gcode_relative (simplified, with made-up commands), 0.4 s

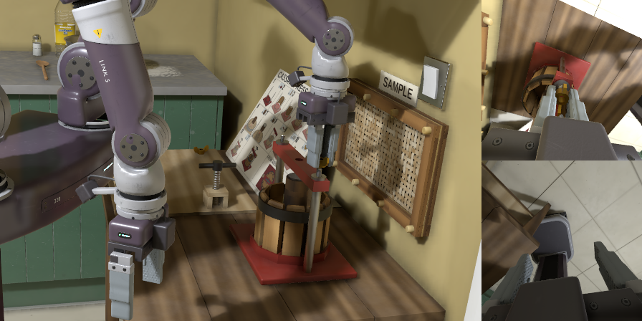R 312 -159 142, 0 0 -100, 0 -100 0, 94. L 501 227 249, 0 1 -100, -76 -65 0, 20. Base. Camera 630 -905 624, -23 92 -33, 96 26 7

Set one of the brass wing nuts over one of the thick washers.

T2 G91 G1 X0.0 Y0.2 Z-9.3 A0.0 B0.0 C0.0 S0.0
